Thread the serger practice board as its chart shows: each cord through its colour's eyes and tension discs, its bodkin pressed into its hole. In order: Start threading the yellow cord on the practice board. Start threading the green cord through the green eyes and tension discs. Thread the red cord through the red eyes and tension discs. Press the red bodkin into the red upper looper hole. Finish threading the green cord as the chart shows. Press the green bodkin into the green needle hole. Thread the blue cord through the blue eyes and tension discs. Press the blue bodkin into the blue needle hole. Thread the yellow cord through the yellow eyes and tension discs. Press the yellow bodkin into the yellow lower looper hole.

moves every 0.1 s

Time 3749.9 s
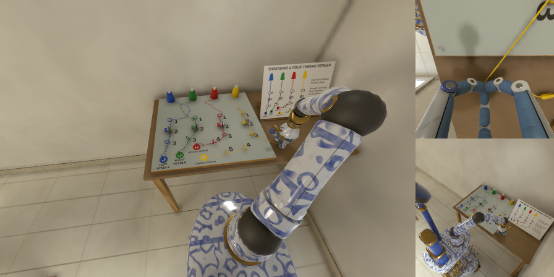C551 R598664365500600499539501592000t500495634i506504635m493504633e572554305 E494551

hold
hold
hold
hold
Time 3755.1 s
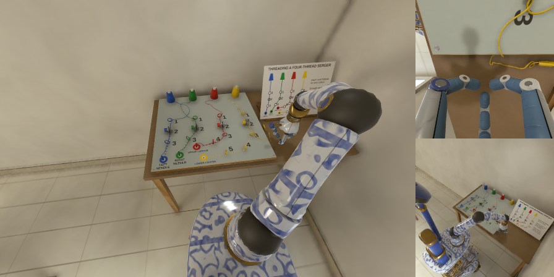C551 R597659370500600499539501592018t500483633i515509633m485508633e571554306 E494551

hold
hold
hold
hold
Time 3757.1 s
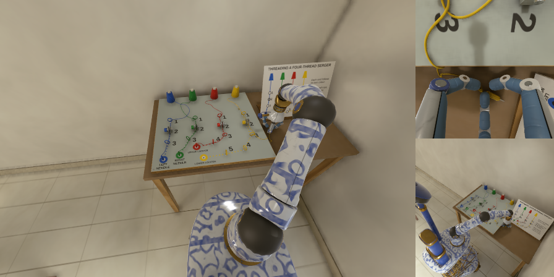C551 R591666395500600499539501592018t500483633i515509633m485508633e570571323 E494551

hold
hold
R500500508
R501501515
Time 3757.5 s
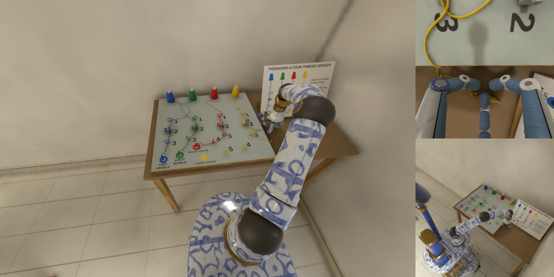C551 R591666396500600499539501592018t500483633i515509633m485508633e570572324 E494551

R501506511
R501510503
R500507500
hold
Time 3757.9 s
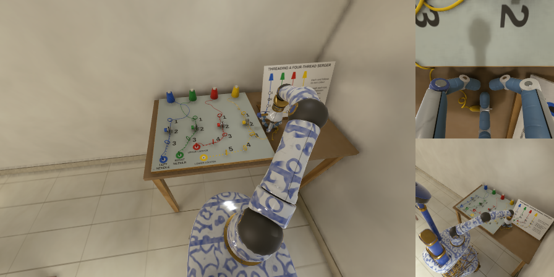C551 R591669399500600499539501592018t500483633i515509633m485508633e570576327 E494551

hold
hold
hold
hold
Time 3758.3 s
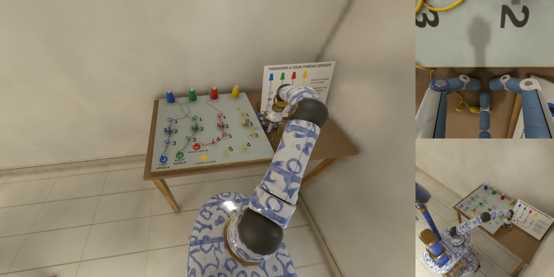C551 R591669399500600499539501592018t500483633i515509633m485508633e570576327 E494551

hold
hold
R500494500
R503489500
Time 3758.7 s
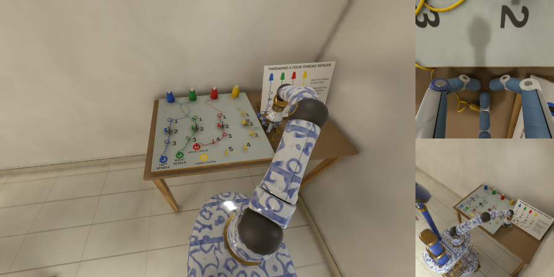C551 R591668399500600499539501592018t500483633i515509633m485508633e570575326 E494551

R516491496
R527498492
R521506494
R507510498
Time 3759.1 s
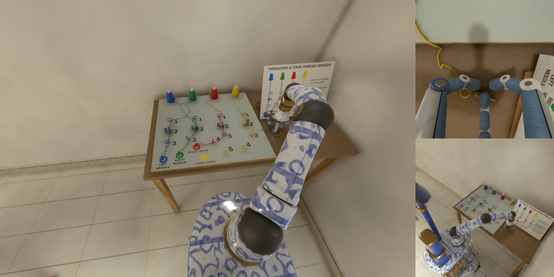C551 R599667397500600499539501592018t500483633i515509633m485508633e574576325 E494551

R500507500
hold
hold
hold
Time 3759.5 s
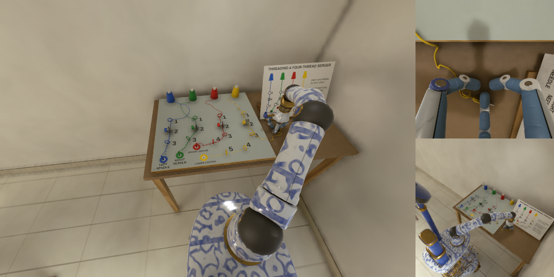C551 R599668397501600500539500592018t500483633i515509633m486508632e574577325 E494551

hold
R500503500
hold
Rm499501501
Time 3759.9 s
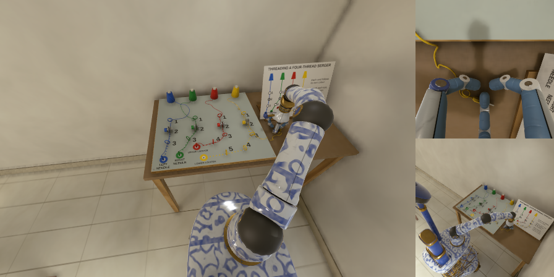C551 R599668397501600500539500592018t500483633i515509633m486508632e574577325 E494551

R499502500
hold
hold
R500501500
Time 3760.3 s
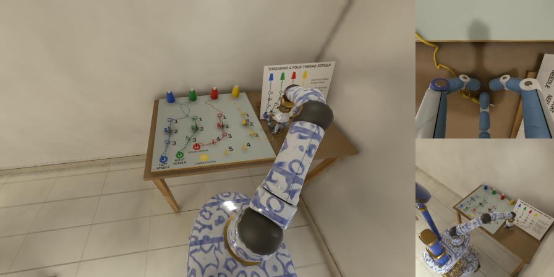C551 R599668397501600499539500592019t500483633i515509633m485508632e574577325 E494551

Rm500501501
hold
R499500500m500501501
hold
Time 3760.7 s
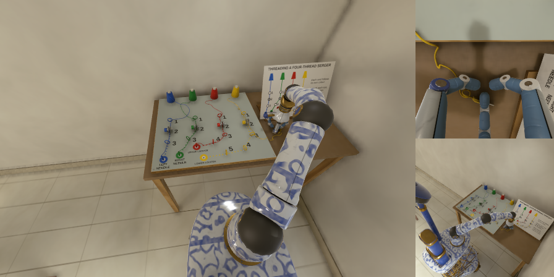C551 R599668397500600499539500592019t500483633i515509633m485509633e574577325 E494551

hold
R500500500
hold
R500499500
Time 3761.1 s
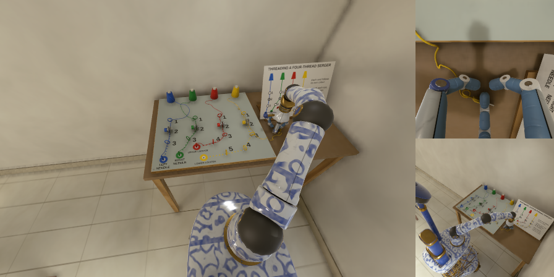C551 R599668397500600499539501592019t500483633i515509633m485509633e574577325 E494551

Rm501501500
R500499500m501500500
R500499500
hold
R500499500
R500498500
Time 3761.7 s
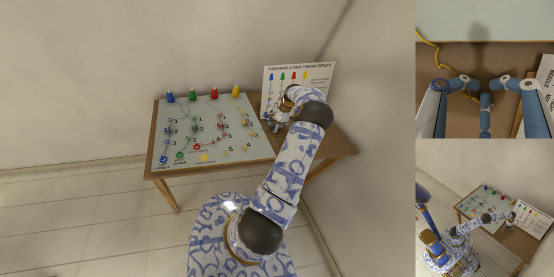C551 R599667397500600499539501592018t500483633i515509633m486509633e574577325 E494551

hold
hold
R500499500
hold
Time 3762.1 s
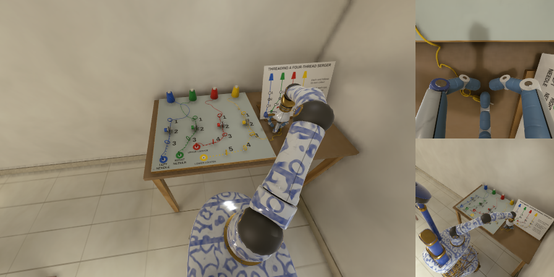C551 R599667397500600499539501592018t500483633i515509633m486509633e574576325 E494551

R500499500
R500499500
hold
R500499500
hold
R500499500
hold
R500499500
Rt500498500i502501500m498500500
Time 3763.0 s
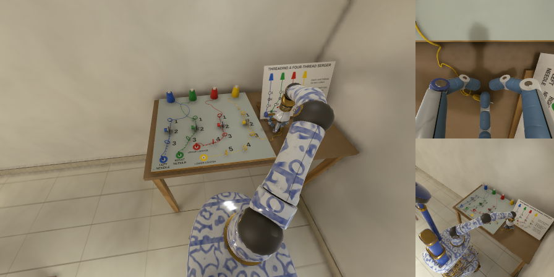C551 R599666397500600499539501592018t500483633i515509633m486509633e574576325 E494551

R500496500
R500493499
R500492499
R500493500
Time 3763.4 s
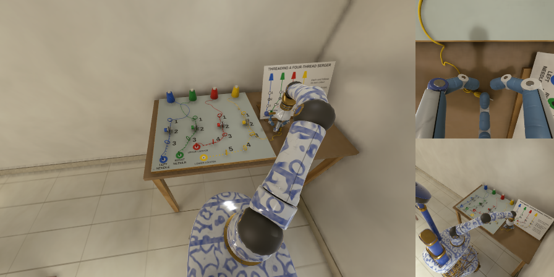C551 R599664396500600499539501592022t500481633i517510633m484509633e573575325 E494551

R500493501
R500493500
R500495500
hold
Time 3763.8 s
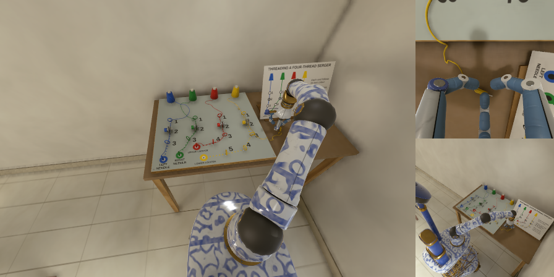C551 R599661397500600499539501592022t500481633i517510633m484509633e573574324 E494551

hold
hold
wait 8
R503498501500493500500t500505500i496497500m504498500
R505496502500486500500t500503499i497498498m504498498
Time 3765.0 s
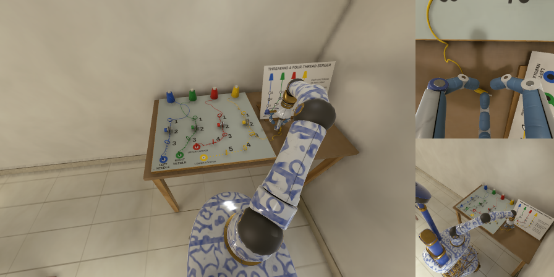C551 R600661397500600499535501594021t500482633i516509633m484509633e573575324 E494551

R506497503500483500500t500502500i498499500m502499500
R507499503499483500500t500501500i498499499m502499499
R508500504499483500500t500503499i496498498m504498498
R507500504499482501500t500500499i499500500m501500500
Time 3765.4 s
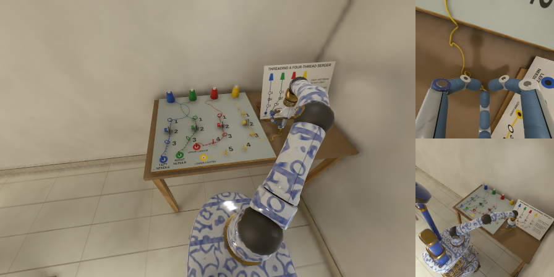C551 R603660398500600498509502600013t500485632i513507632m488507632e575578325 E494551

R507501503500482501500t500502498i497498498m503498498
R507502503500482500500t500500501i501500501m498501501
R507501503499482500500
R507501504499483500500
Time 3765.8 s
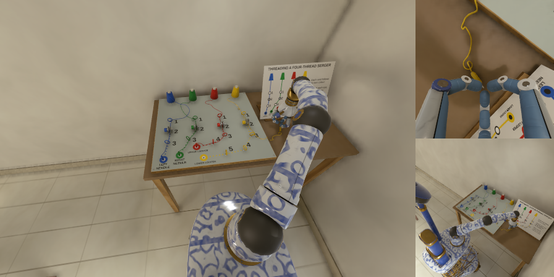C551 R606660400499600497482503598012t500486632i512507632m488507632e577584327 E494551

R507502503500483501500
R507502503500482501500
R507502504500482500500
R507502504499483500500
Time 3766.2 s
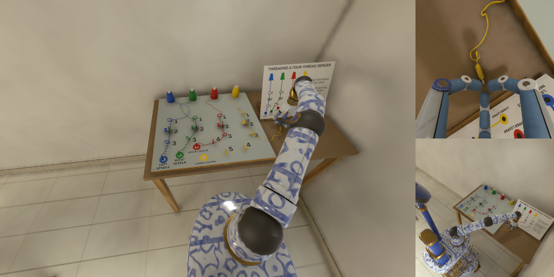C551 R609661401499600496456503590013t500486633i512507632m487507632e578590329 E494551

R507502503499483501500
R506502503500484501500
R504502502500490500500
R501501501500496500500
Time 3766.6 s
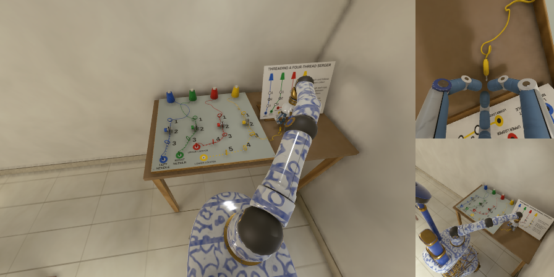C551 R611662402498600495437503578013t500486633i512507632m487507632e577597332 E494551

R500500500
hold
hold
hold
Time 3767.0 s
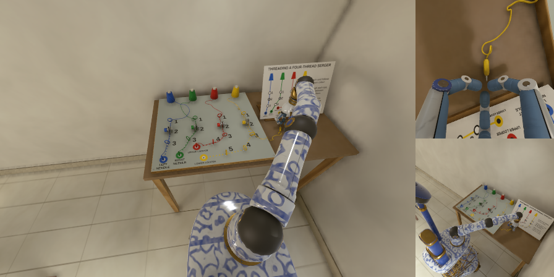C551 R611662402498600495437503577013t500486633i512507632m487507632e577597332 E494551

R499504501500498500500
R498508501500496500500
R498510501
R498510500
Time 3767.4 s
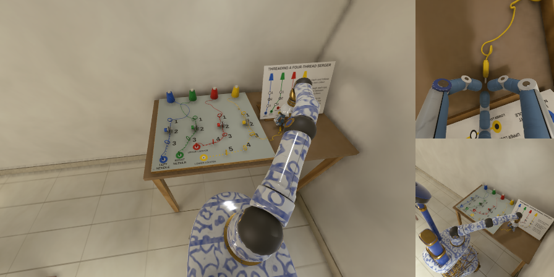C551 R611665403499600495434503575013t500486633i512507632m487507632e577598332 E494551

R499510500
R500508500
R500506500
R500504500
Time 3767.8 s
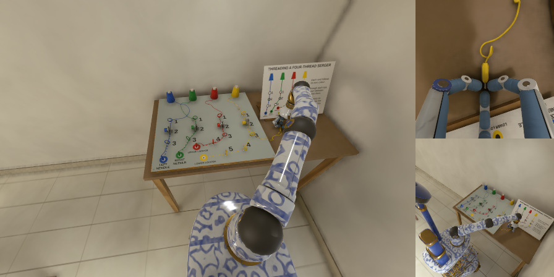C551 R610669403499600495434503575013t500486633i512507632m487507632e578598332 E494551

hold
hold
Rm500500501
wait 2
R499500501t500499500
hold
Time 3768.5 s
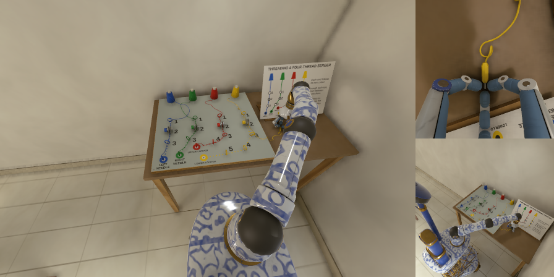C551 R610669403499600495434503575012t500485633i512507632m488507632e578599332 E494551

R500500501500499500500
hold
Rm499501502
Rt500501500
Rm498501502
Rm498501501
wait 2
Rt500505500i496498500m504498500
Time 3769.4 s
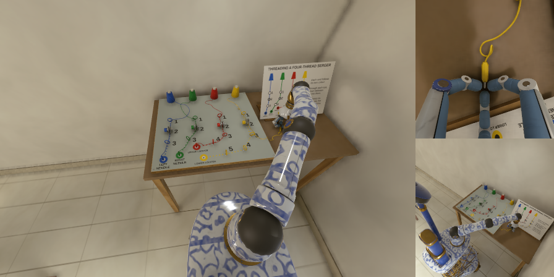C551 R610669403499600495434503575012t500486633i512507632m488507632e578599333 E494551

hold
Rt500505500m504498500
Rt500505500i496498500m504498500
Rt500505500i496498500m504498500
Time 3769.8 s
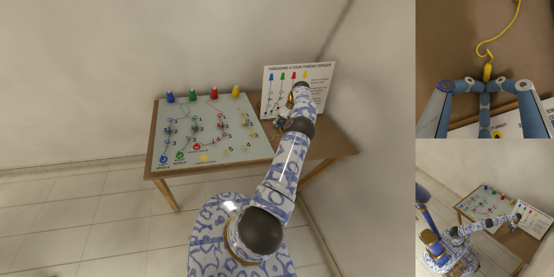C551 R610669403499600495434503575002t500492633i509505632m492505632e578599333 E494551

Rt500504500i496498500m504498500
Rt500501499i498499499m501499499
Rt500502497i497497496m503498497
hold
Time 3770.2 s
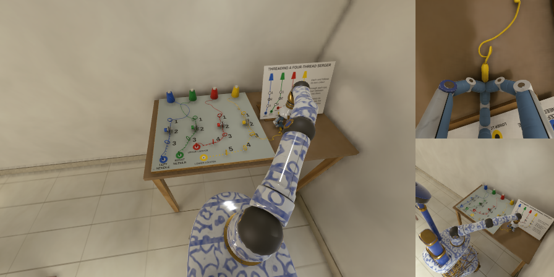C551 R610669403499600495434503575000t500493633i507505633m493504633e578599333 E494551

Rt500504498i496497497m504497497
hold
hold
hold
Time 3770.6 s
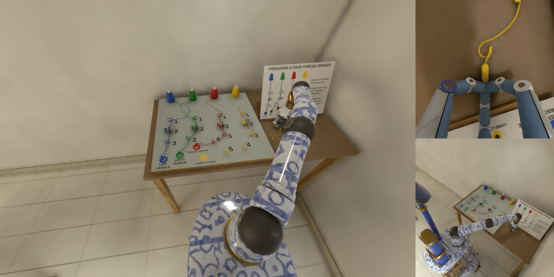C551 R610669403499600495434503575000t500493633i507505633m494504632e578599333 E494551

R500498500
R500496500
R500494500
R500494500
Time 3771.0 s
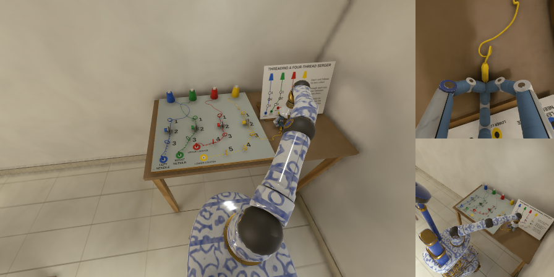C551 R611668403499600495434503575000t500493633i507505633m494504632e577599333 E494551

R500494500
R500495500
R500496500
hold
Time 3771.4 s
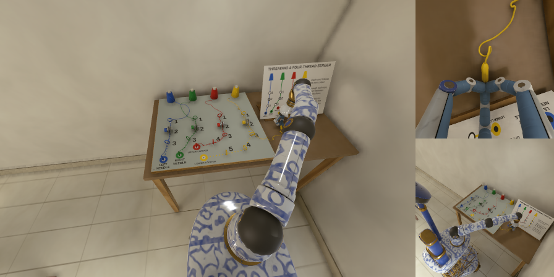C551 R610666403499600495434503575000t500493633i507505633m494504632e577598333 E494551

hold
hold
hold
R499497499500501500500
R498494498501501499500
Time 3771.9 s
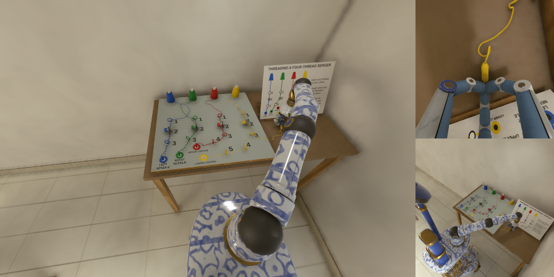C551 R610665403499600495434503575000t500493633i507505633m494504632e577598332 E494551

R498492497502501499500
R497490496503502499500
R496488495503503499500e507475485
R495486494503503499500e506476485
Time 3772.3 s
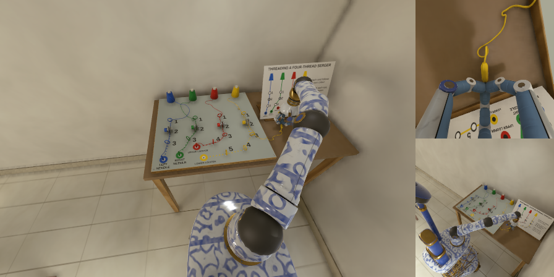C551 R609660401501600500437501577000t500493633i507505633m494504632e579587327 E494551

R495486495503502500500i496496497e502478488
R494486495502502500500
R495486496502502499500
R494486496502502499500
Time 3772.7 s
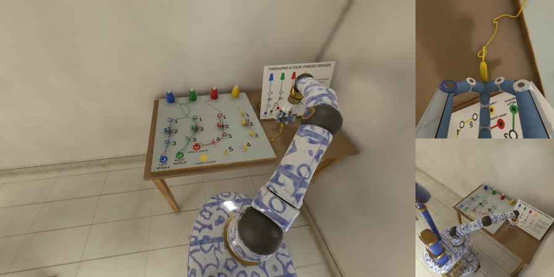C551 R606655399502600503439499579000t500493633i507504633m494504632e579578322 E494551

R492486496501502500500
R492487497501502500500
R492487497501502500500
R492487497501502500500
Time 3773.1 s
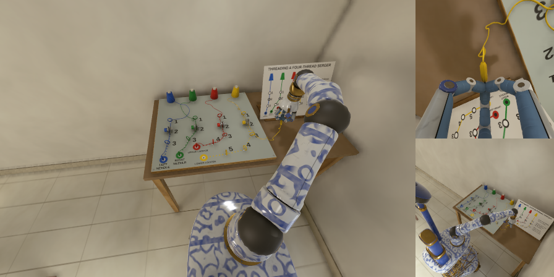C551 R603649398503600505442497581000t500493633i507504633m494504632e577572319 E494551

R491487497501502500500
R491488497501502499500
R491488497502502499500
R491488497502502500500
